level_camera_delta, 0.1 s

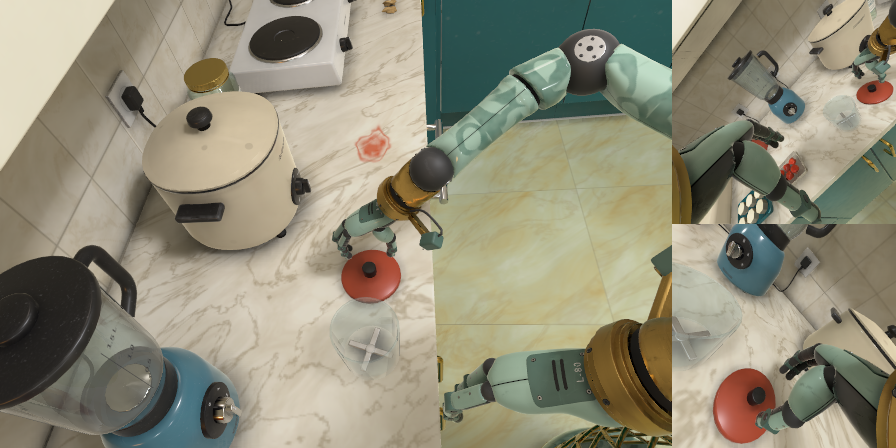R -59 622 404, -3 100 0, -99 -3 10, 54, tips 13 5 105, 18 72 105, 4 72 105. L 78 424 108, 0 100 0, 100 0 -8, 81, tips 13 10 103, 18 -89 104, 3 -89 105. Camera 702, -14 79 59, 98 18 0

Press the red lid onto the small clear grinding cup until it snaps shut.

R496515500500500501493t500504500i500497500m500496500 L500500500500500500500
